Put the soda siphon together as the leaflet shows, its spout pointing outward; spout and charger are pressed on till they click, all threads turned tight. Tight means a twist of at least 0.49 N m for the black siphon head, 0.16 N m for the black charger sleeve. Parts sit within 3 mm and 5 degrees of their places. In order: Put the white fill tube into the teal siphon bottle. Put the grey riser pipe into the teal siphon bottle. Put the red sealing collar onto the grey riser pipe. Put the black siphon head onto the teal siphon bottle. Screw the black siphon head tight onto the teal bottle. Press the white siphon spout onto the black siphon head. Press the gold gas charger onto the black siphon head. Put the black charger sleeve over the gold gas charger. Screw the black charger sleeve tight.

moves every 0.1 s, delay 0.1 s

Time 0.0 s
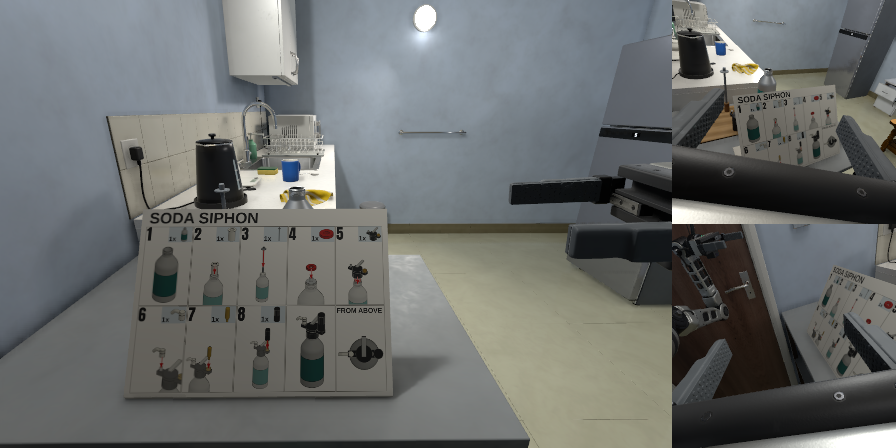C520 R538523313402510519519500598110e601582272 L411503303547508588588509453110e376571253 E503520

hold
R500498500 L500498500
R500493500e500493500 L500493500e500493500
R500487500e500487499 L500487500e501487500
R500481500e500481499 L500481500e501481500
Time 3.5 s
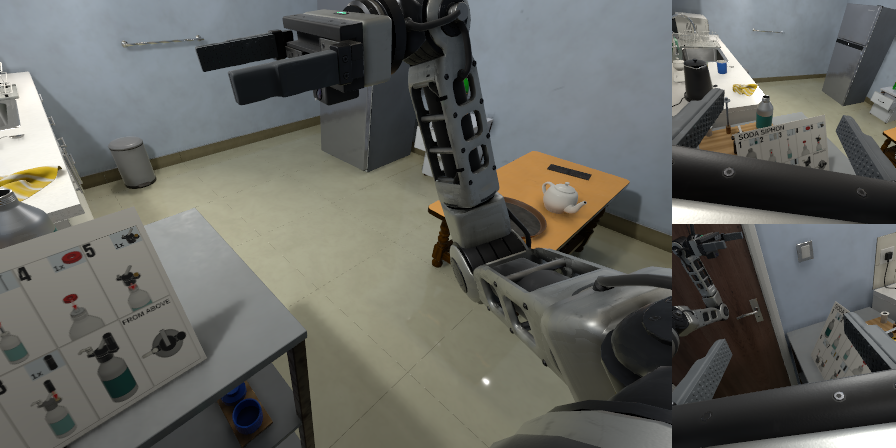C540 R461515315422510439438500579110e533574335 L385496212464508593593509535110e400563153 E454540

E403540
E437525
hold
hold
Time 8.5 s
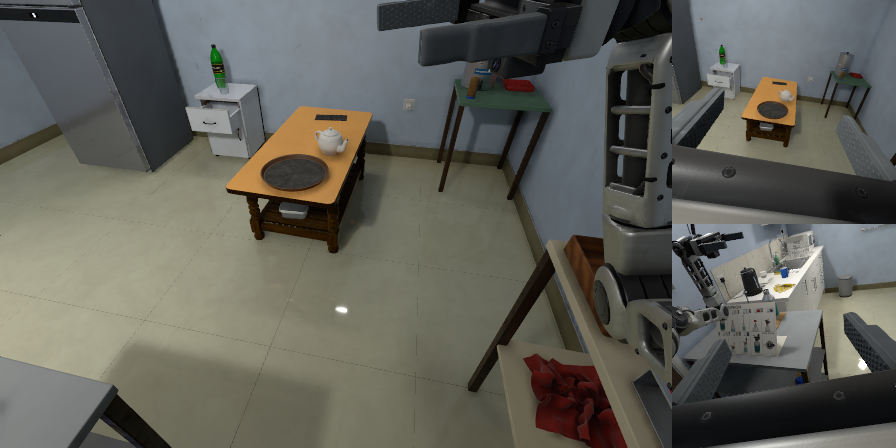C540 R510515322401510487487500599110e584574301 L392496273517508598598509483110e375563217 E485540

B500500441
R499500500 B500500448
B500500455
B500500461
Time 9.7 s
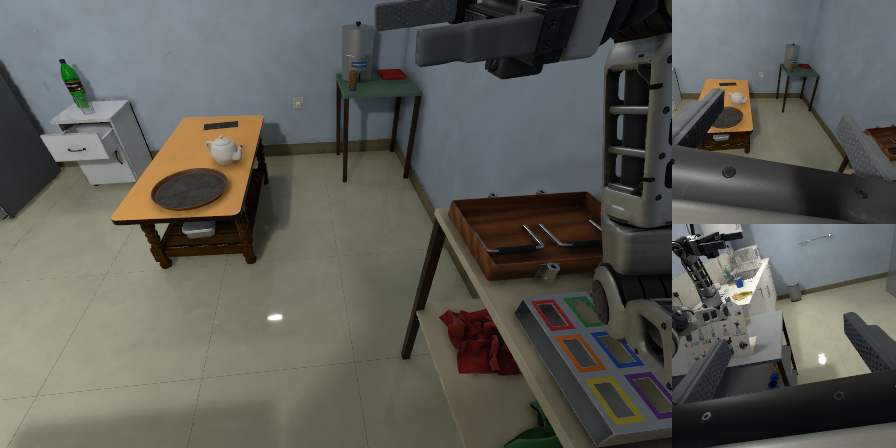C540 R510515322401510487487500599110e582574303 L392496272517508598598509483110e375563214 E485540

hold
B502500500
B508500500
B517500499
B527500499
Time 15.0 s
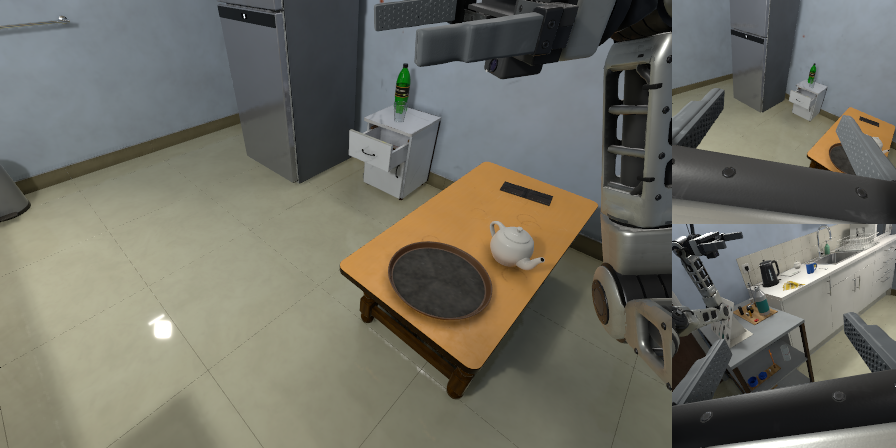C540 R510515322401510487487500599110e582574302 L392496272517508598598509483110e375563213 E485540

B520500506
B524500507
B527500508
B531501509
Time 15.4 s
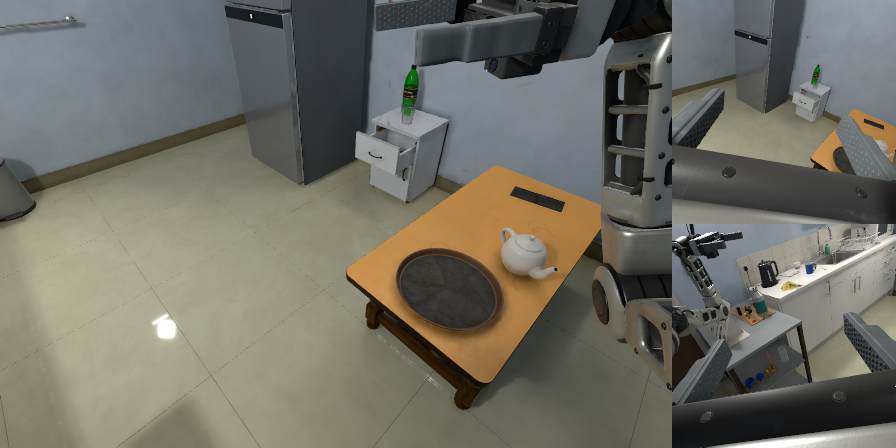C540 R510515322401510487487500599110e582574303 L392496272517508598598509483110e375563214 E485540

B534501510
B538500510
B541500511
B544500512
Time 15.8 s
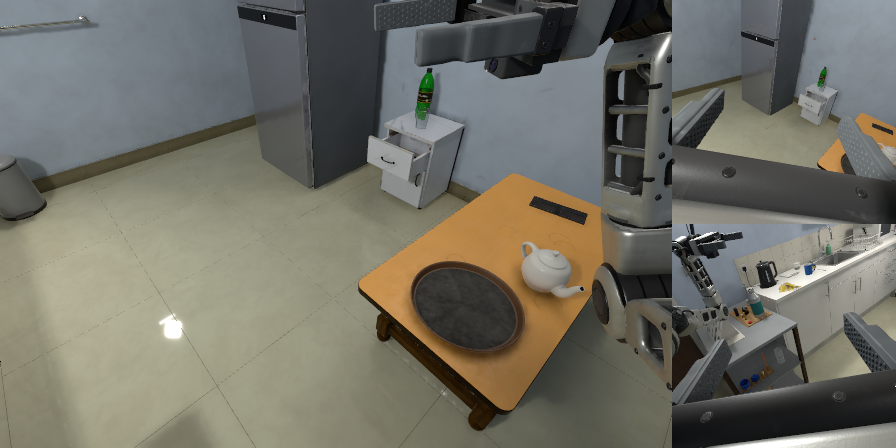C540 R509515322401510487487500599110e582574303 L392496272517508598598509483110e375563214 E485540

B547501513
R500500500 B551501514
B554501515
B556501516
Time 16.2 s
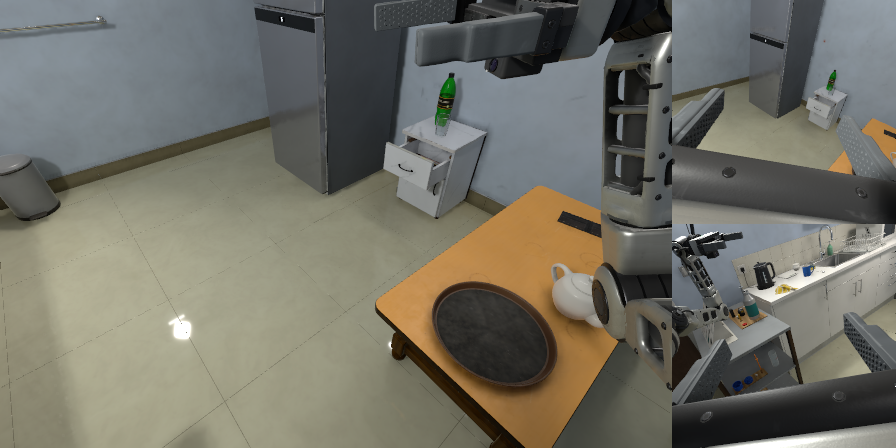C540 R510515322401510487487500599110e582574303 L392496272517508598598509483110e375563214 E485540

B559501517
B561501518
B563501518
B566501518
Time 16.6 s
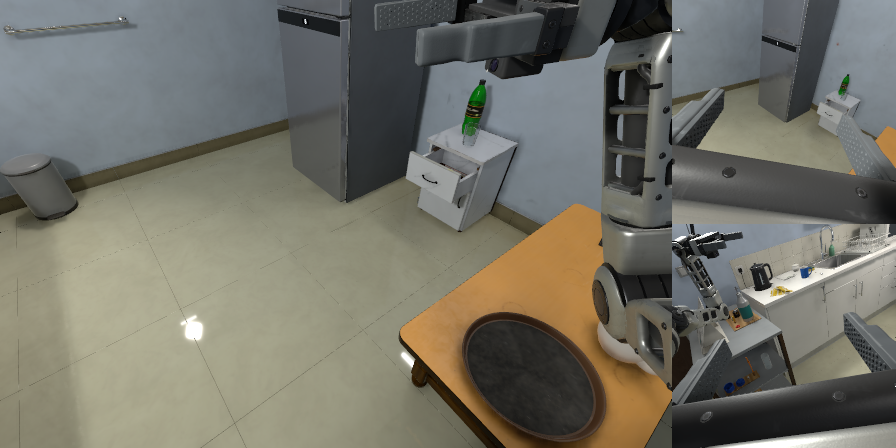C540 R510515322401510487487500599110e582574303 L392496272517508598598509483110e375563214 E485540

B568501519
B569501519
B571501520
L500500499 B572501520
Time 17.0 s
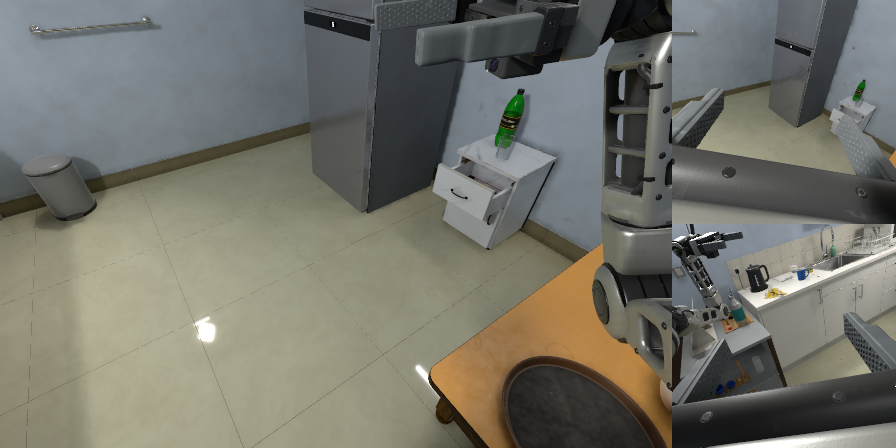C540 R510515322401510487487500599110e582574303 L392496272517508598598509483110e375563214 E485540

B574502521
B575502521
R499500500 B575501521
B575501521
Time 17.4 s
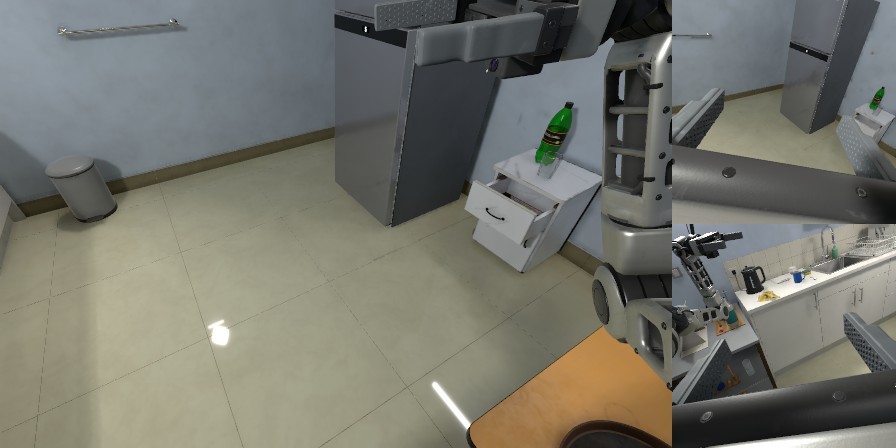C540 R510515322401510487487500599110e583574298 L392496272517508598598509483110e376563211 E485540

B576501521
B577502522
B577502522
B576502521
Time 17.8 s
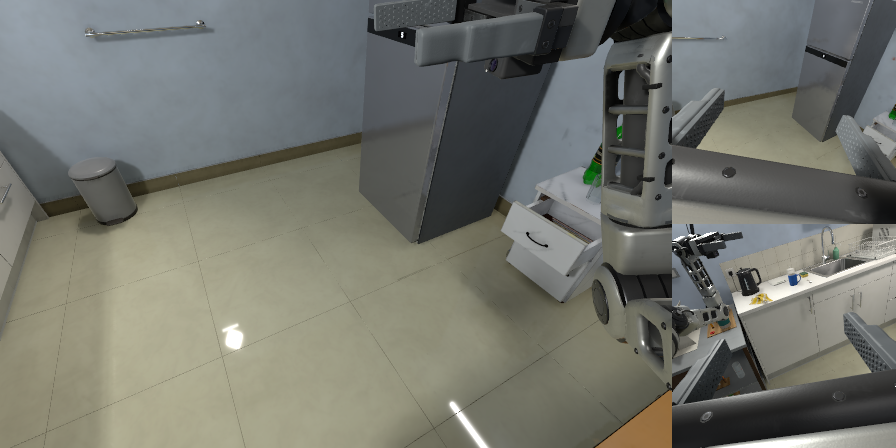C540 R510515322401510487487500599110e582574303 L392496272517508598598509483110e375563214 E485540

B575501521
B575501521
B575501521
B574501520
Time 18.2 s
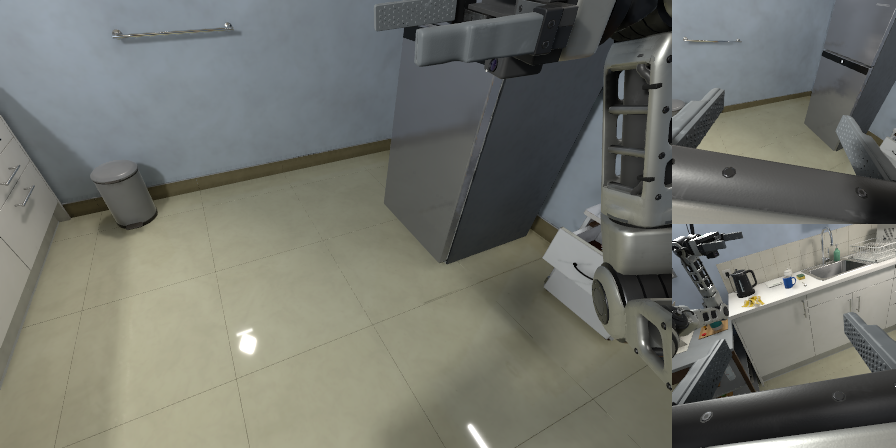C540 R510515322401510487487500599110e582574303 L392496272517508598598509483110e375563214 E485540

B572502520
B570502520
B569501520
B567501519
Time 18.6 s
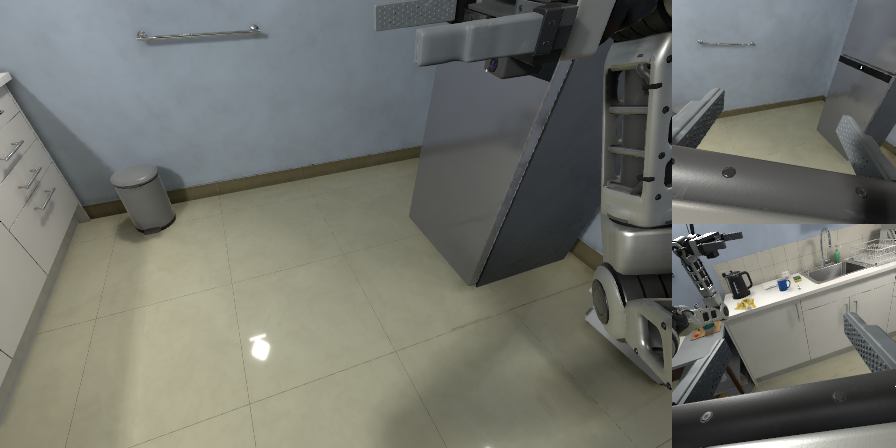C540 R510515322401510487487500599110e582574303 L392496272517508598598509483110e375563214 E485540

B565501518
B563501517
B561501517
B559501517
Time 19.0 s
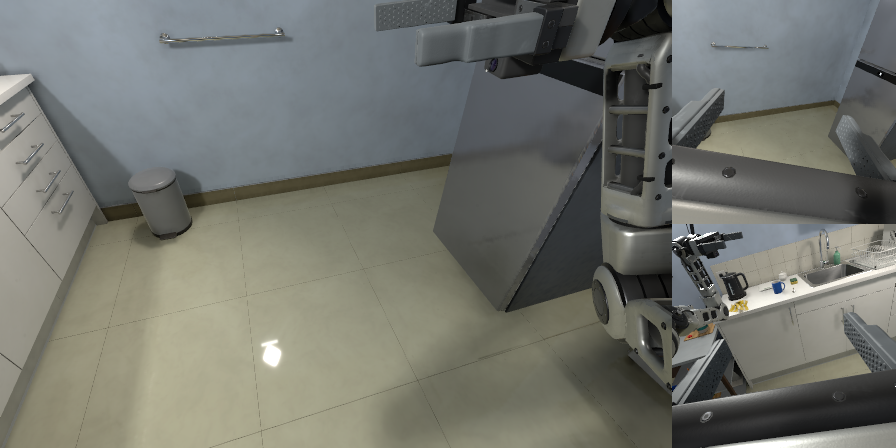C540 R510515322401510487487500599110e583574299 L392496272517508598598509483110e376563212 E485540

L500500500 B556501516
B553501515
B550500514
B547500513
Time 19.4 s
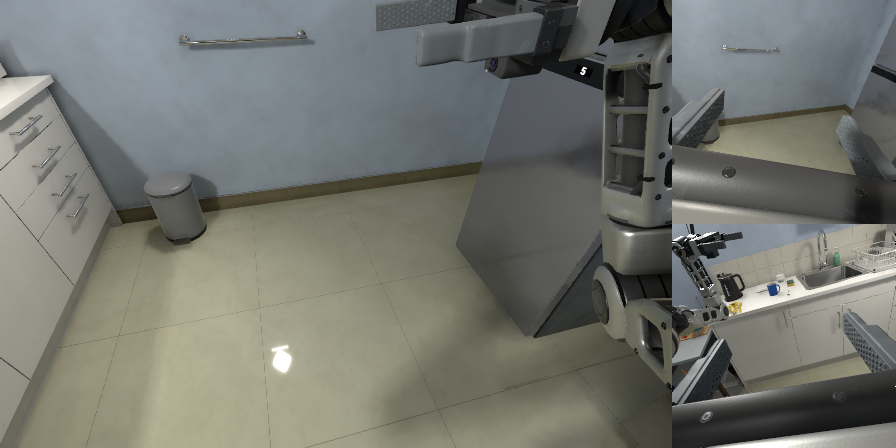C540 R510515322401510487487500599110e582574303 L392496272517508598598509483110e375563214 E485540

B544500512
B540501511
B537501510
B533500510
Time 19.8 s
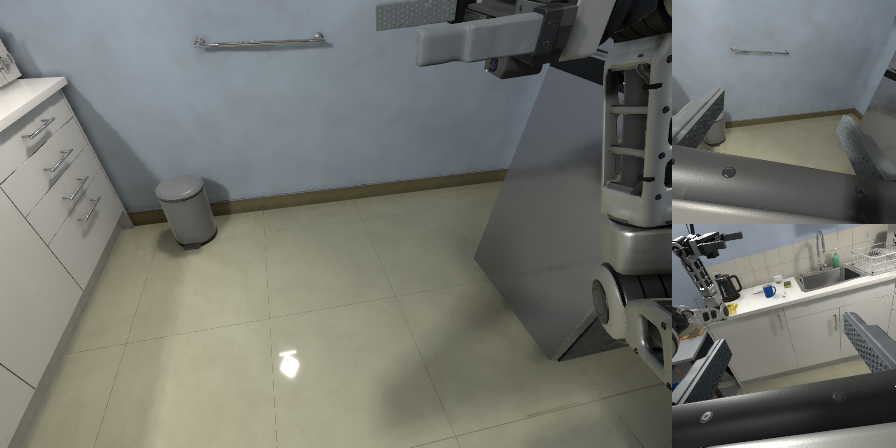C540 R510515322401510487487500599110e582574303 L392496272517508598598509483110e375563214 E485540

B530500509
B526500507
B523500506
B519500505
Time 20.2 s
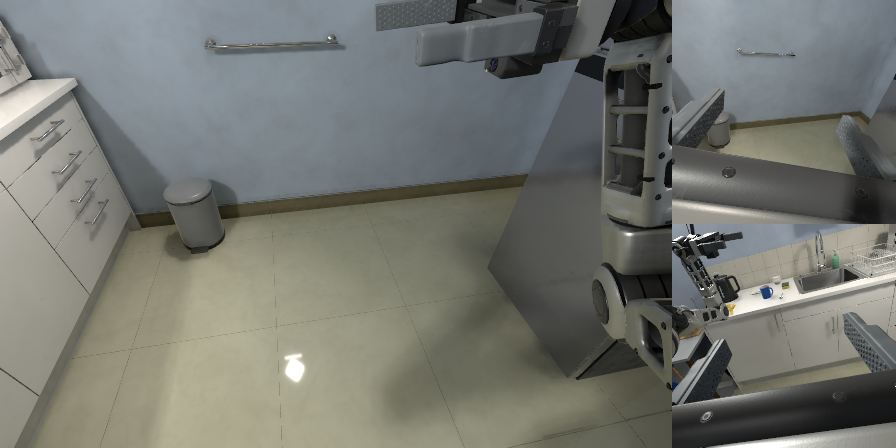C540 R510515322401510487487500599110e582574302 L392496272517508598598509483110e375563213 E485540

B515500504
B511500503
B507500502
hold
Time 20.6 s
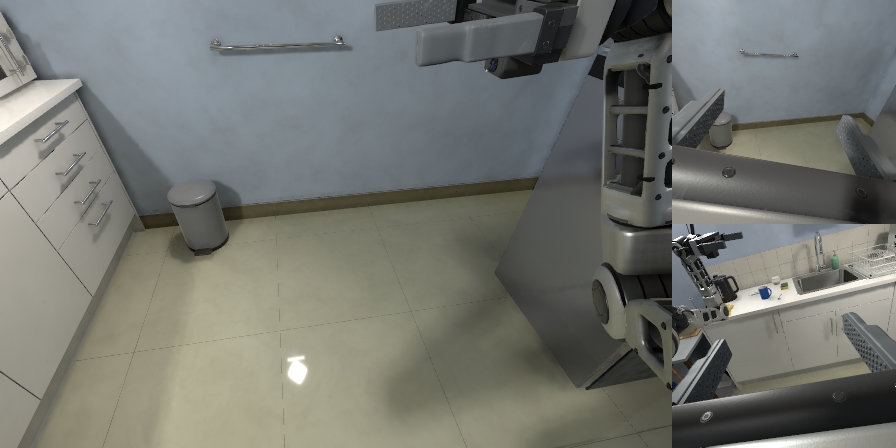C540 R510515322401510487487500599110e582574303 L392496272517508598598509483110e375563214 E485540

B502500503
B503500507
B505500512
B508500517
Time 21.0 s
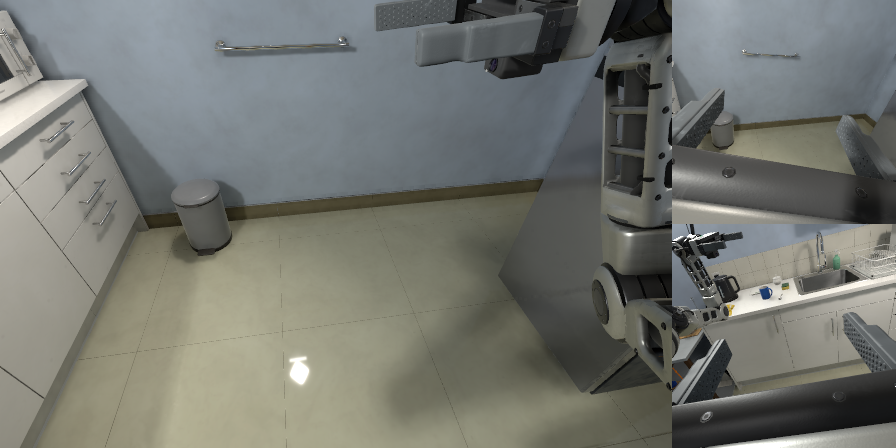C540 R510515322401510487487500599110e582574303 L392496272517508598598509483110e375563214 E485540

B510500523
B512501529
B515501534
R499500500 B517501539
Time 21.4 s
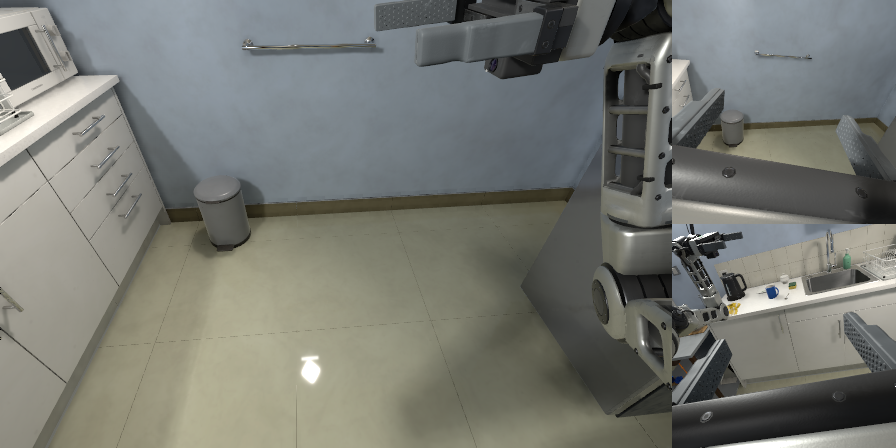C540 R510515322401510487487500599110e582574303 L392496272517507598598509483110e375563214 E485540

L499501500 B519500544
B521501549
B523501553
B524501557
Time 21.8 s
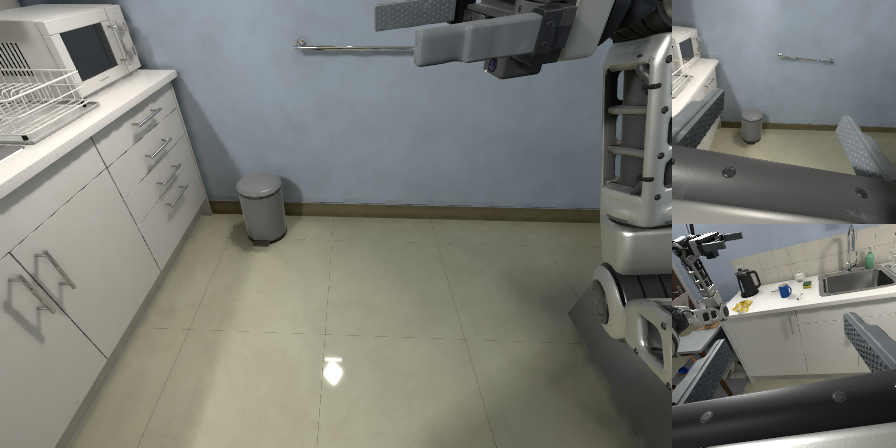C540 R509515322401510487487500599110e582574303 L392496272517507598598509483110e375563214 E485540

R499500500 B526501561
B528502565
B529502569
L499500500 B530502572
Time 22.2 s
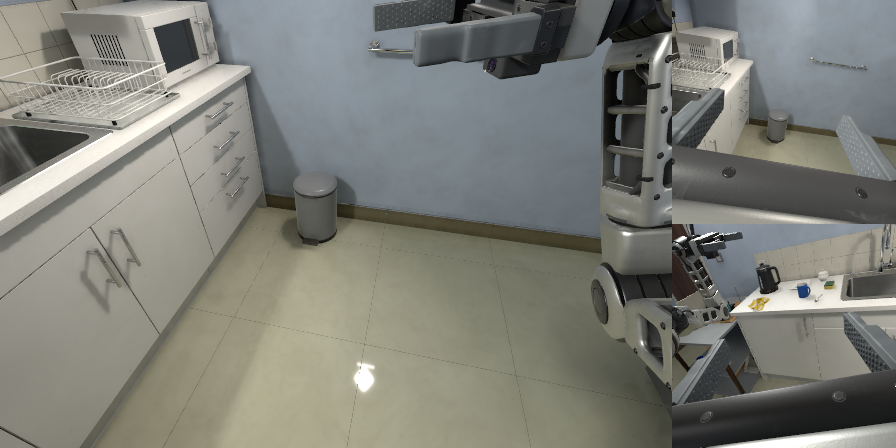C540 R509515322401510487487500599110e582574303 L392496272517508598598509483110e375563214 E485540

B532502575
B533503578
B534503580
R499500500 B535503582
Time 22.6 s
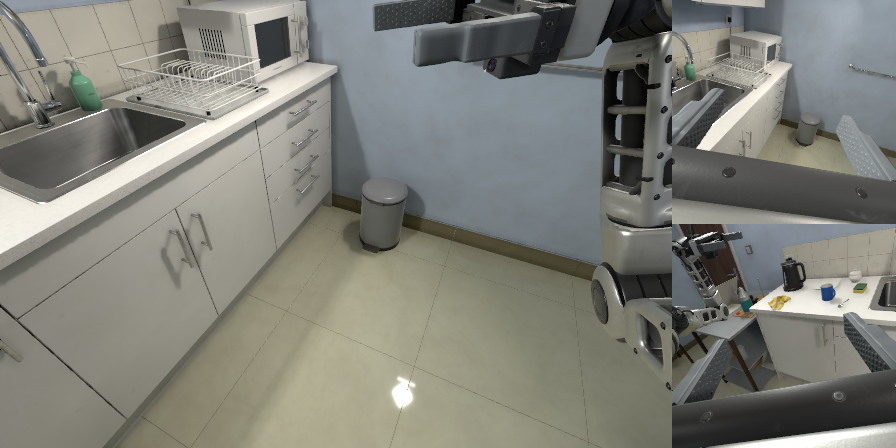C540 R509515322401510487487500599110e582574303 L392496272517508598598509483110e375563214 E485540

B536502583
B536502585
B536503586
B536503586
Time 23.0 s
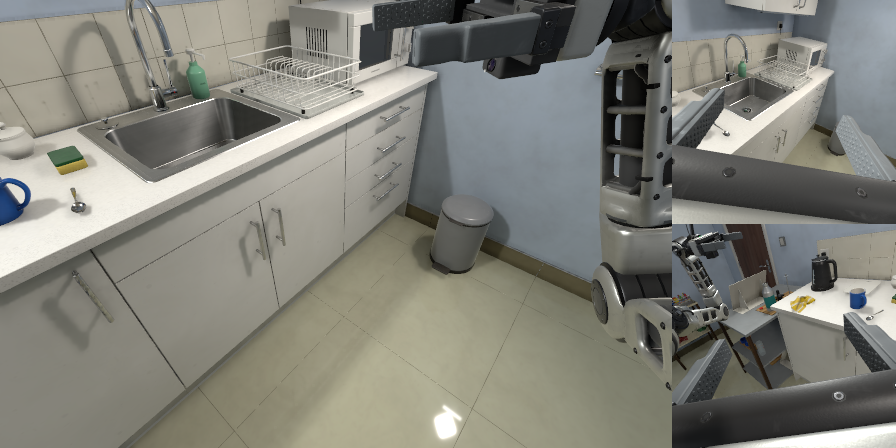C540 R509515322401510487487500599110e581574303 L392496272517508598598509483110e375563214 E485540

B537503586
B537503586
B537503586
B536503585
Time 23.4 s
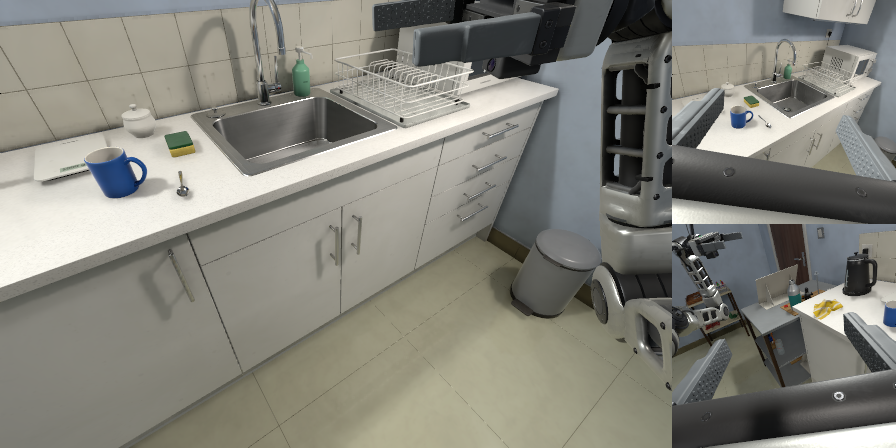C540 R509515322401510487487500599110e581574303 L392496272517508598598509483110e375563214 E485540

B535503584
B535503582
B534502581
B533502578
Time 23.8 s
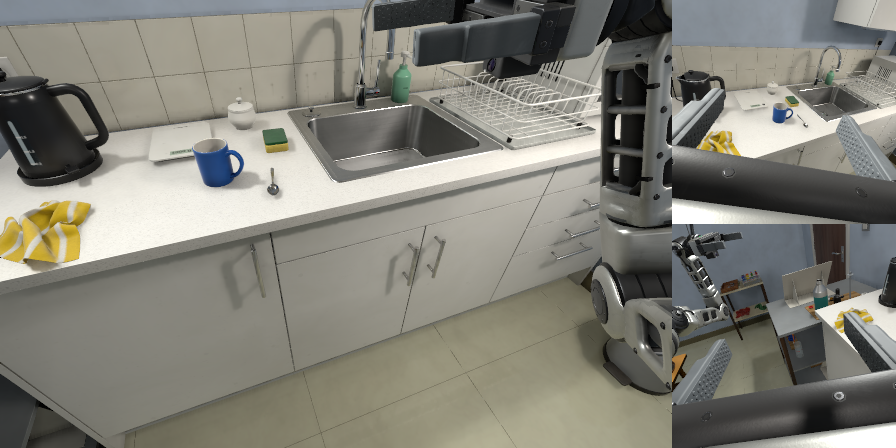C540 R509515322401510487487500599110e582574303 L392496272517508598598509483110e375563214 E485540

B532502576
B531502573
B530502569
B528502566
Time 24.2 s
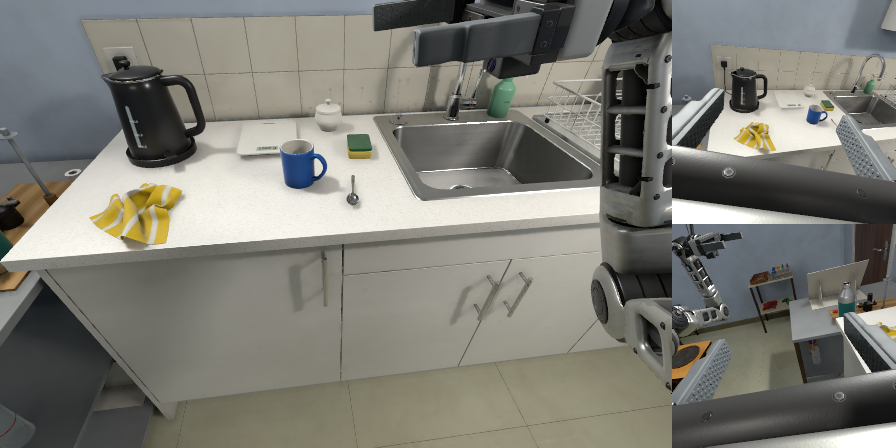C540 R509515322401510487487500599110e582574303 L392496272517508598598509483110e375563214 E485540

B526502562
B525501558
B523501554
R501500500 B521501550
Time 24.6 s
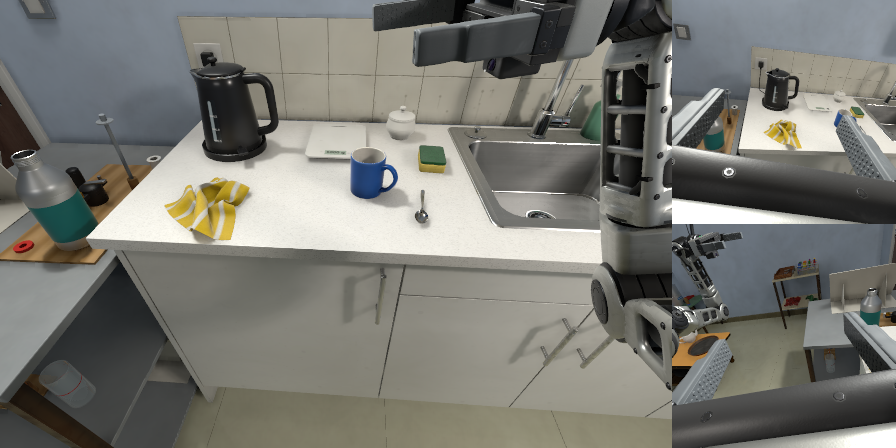C540 R509515322401510487487500599110e582574303 L392496272517508598598509483110e375563214 E485540

L500500500 B519501545
L500500500 B517500540
B515500535
R501500500 B513500529
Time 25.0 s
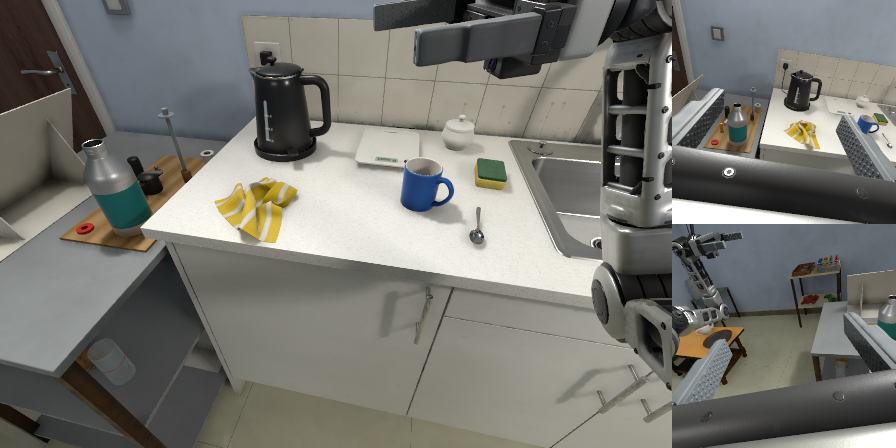C540 R509515322401510487487500599110e582574303 L392496272517508598598509483110e375563214 E485540

B510500524
L500500500 B508500519
B506500514
R501500500 L501500501 B503500508
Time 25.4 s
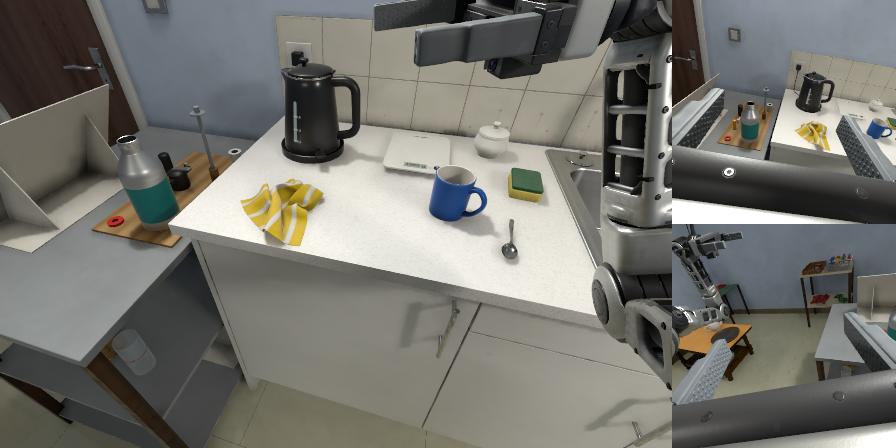C540 R509515322401510487487500599110e582574303 L392496272517508598598509483110e375563214 E485540

hold
hold
hold
hold
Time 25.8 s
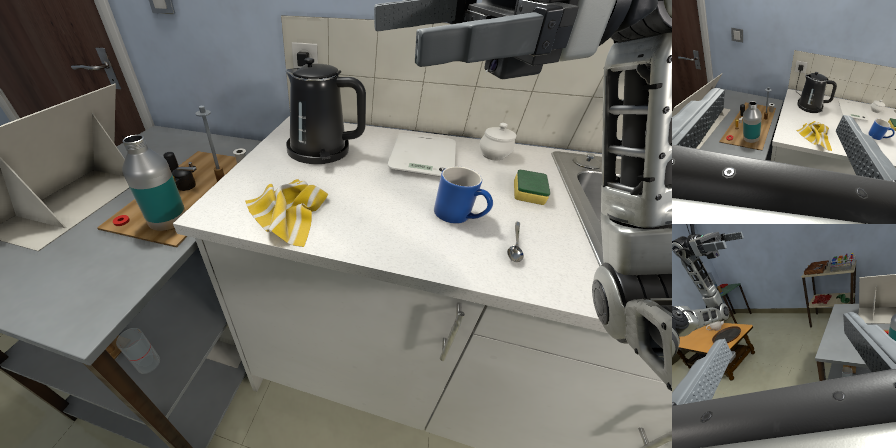C540 R510515322401510487487500599110e582574303 L392496272517508598598509483110e375563214 E485540

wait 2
B501500501
B507500505
B518500512
B530501520
B541501528
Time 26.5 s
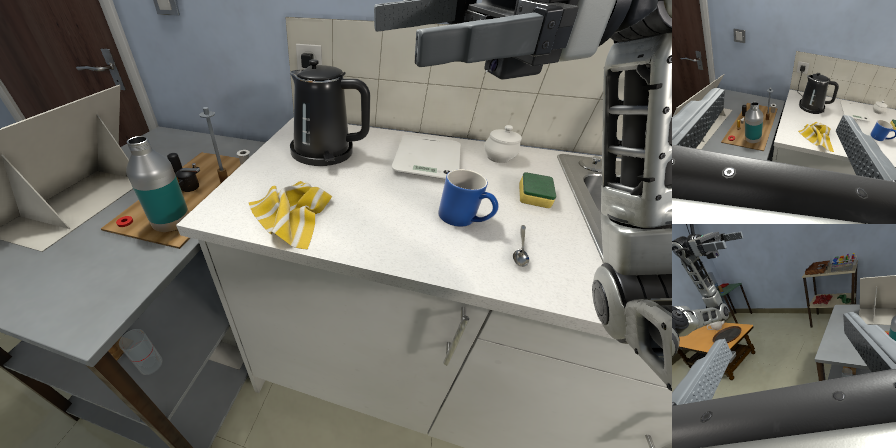C540 R510515322401510487487499599110e580574306 L392496272517507598598509483110e374563216 E485540

B550501534
R499500501 B557502538
B562503542
L498501500 B565503545
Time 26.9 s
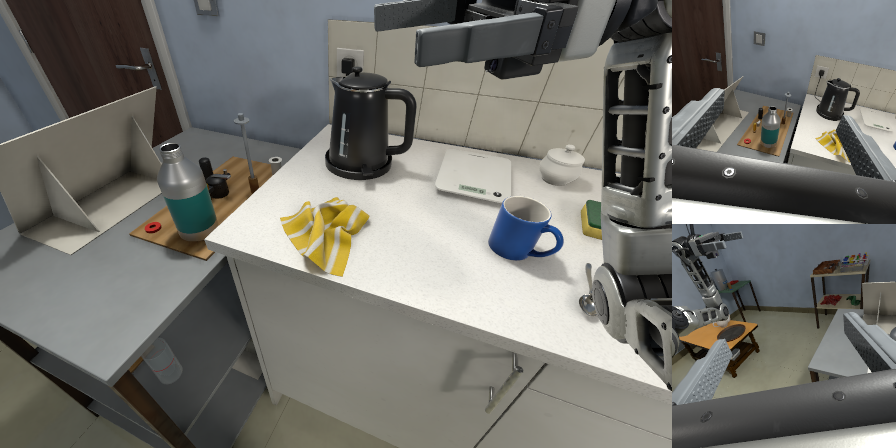C540 R509515322401510487487500599110e579574308 L392496272517508598598509483110e374563216 E485540

B566502546
B565502545
B563503543
B558503539
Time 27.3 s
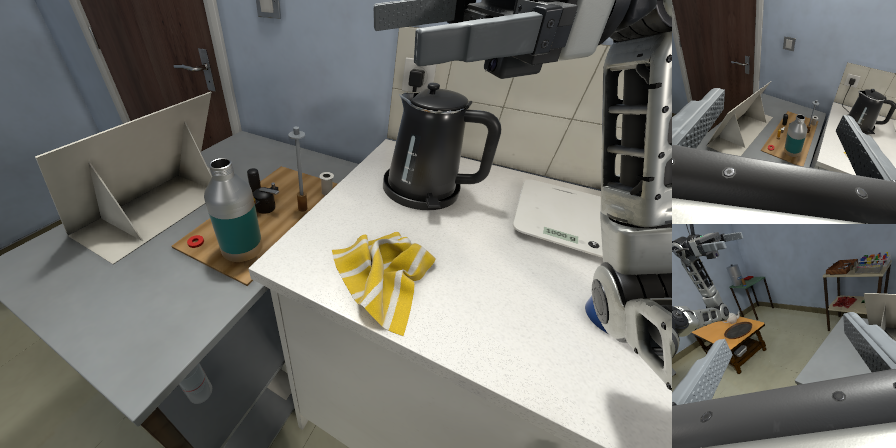C540 R509515322401510487487500599110e579574307 L392496272517508598598509483110e374563215 E485540

R499500499 B551502535
L501499499 B542501529
B533500523
B522500515
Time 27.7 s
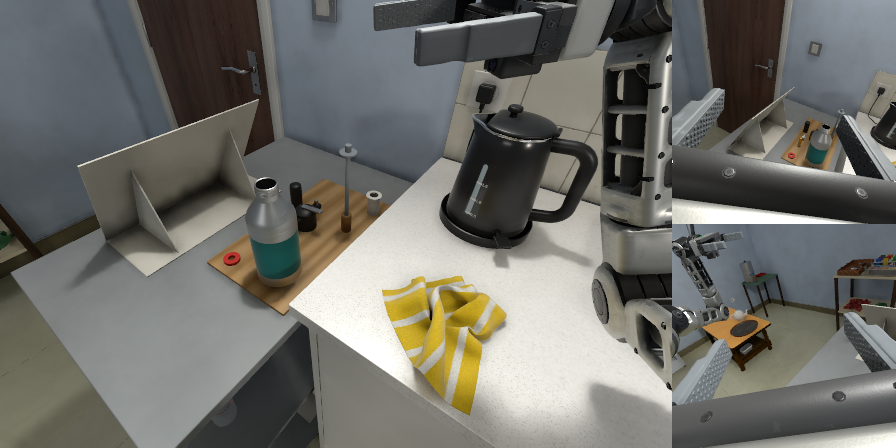C540 R509515322401510487487500599110e581574305 L392496272517508598598509483110e375563214 E485540

L501500499 B510500507
R502499498 B503500507
L501499498 B501500517
R500500500 B503500532
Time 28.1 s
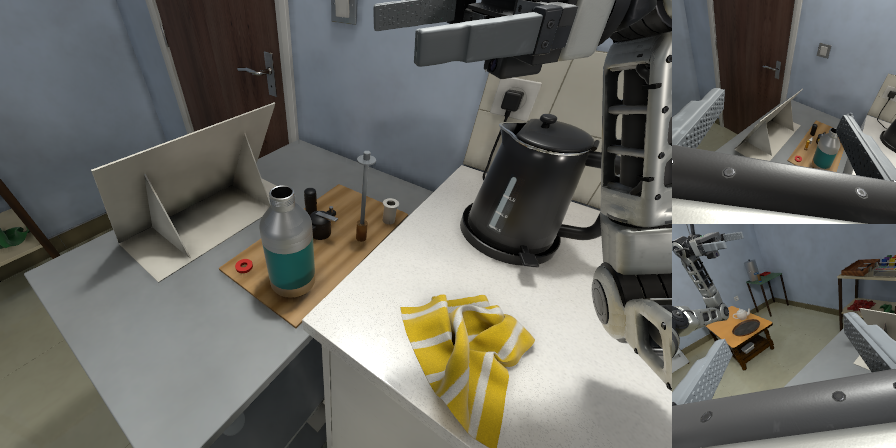C540 R510515322401510487487499599110e581574304 L392496272517507598598509483110e375563213 E485540

L498501500 B505500546
R498500500 B507501558
B508501566
R499500500 B509500571
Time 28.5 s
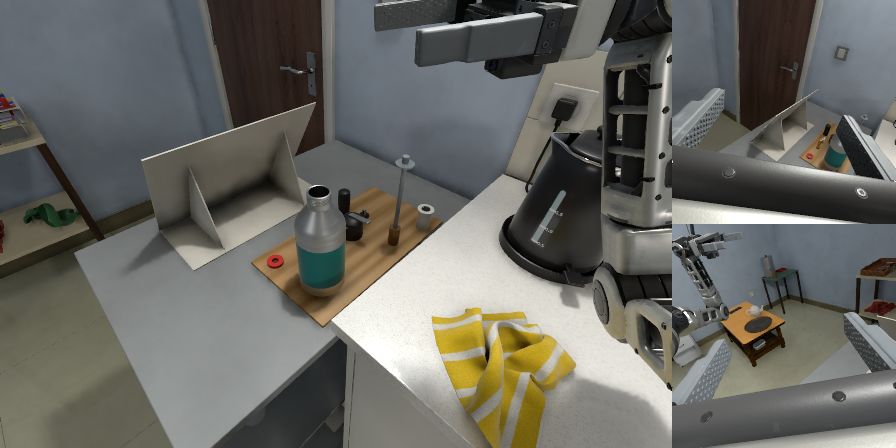C540 R509515322401510487487500599110e579574305 L392496272517507598598509483110e375563211 E485540

L500500500 B508500572
B508500569
B507501562
B506500552
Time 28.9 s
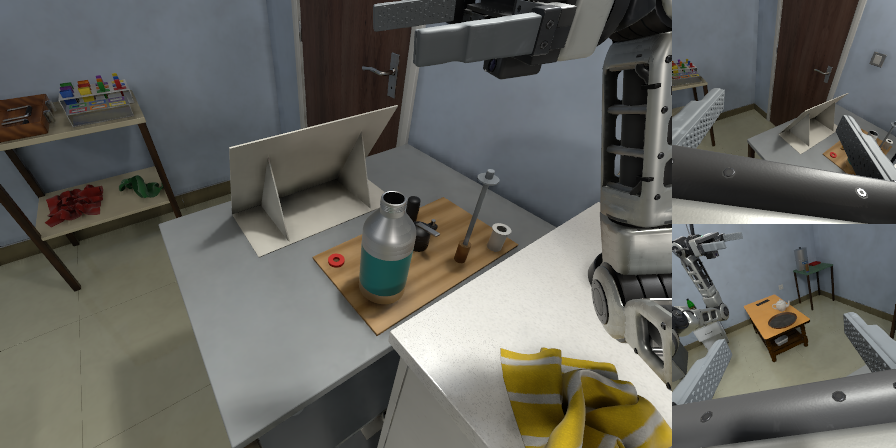C540 R509515322401510487487500599110e582574303 L392496272517507598598509483110e375563214 E485540

B504500540
B503500526
L501500501
R501500500
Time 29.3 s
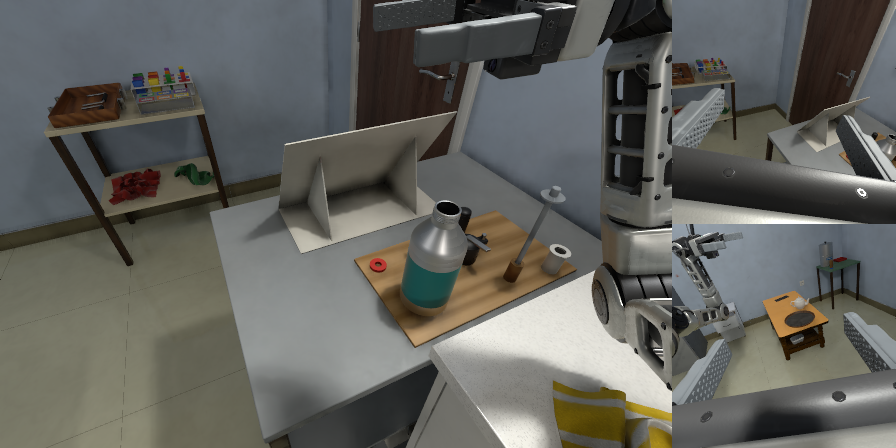C540 R509515322401510487487500599110e582574303 L392496272517507598598509483110e375563214 E485540

hold
L501499500
hold
hold
